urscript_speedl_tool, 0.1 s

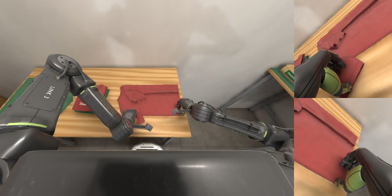R 208 573 266, -1 100 0, -1 0 100, 33, tips 15 23 124, 21 71 125, 4 71 125, -13 71 122, -28 73 109. L -77 576 198, 1 100 0, 0 0 -100, 44, tips 15 -18 124, 21 -76 125, 4 -77 125, -13 -76 122, -27 -78 109. Base. Head 0 58. Camera 597, 0 85 53, 100 0 0

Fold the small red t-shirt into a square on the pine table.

speedl(in_tool([-0.002, -0.004, 0.016, 0.00, 0.00, 0.00]), a=5) # right
rq_move(166) # right
set_thumb([0.000, 0.000, 0.000]) # right
set_index([0.000, 0.000, 0.000]) # right
set_middle([0.000, 0.000, 0.000]) # right
set_ring([0.000, 0.000, 0.000]) # right
set_little([0.000, 0.000, 0.000]) # right
speedl(in_tool([0.000, -0.006, 0.019, 0.00, 0.00, 0.00]), a=5) # left
rq_move(139) # left
set_thumb([0.000, 0.000, 0.000]) # left
set_index([0.000, 0.000, 0.000]) # left
set_middle([0.000, 0.000, 0.000]) # left
set_ring([0.000, 0.000, 0.000]) # left
set_little([0.000, 0.000, 0.000]) # left
set_base([0.000, 0.000, 0.00])
set_head([0.00, 0.00])
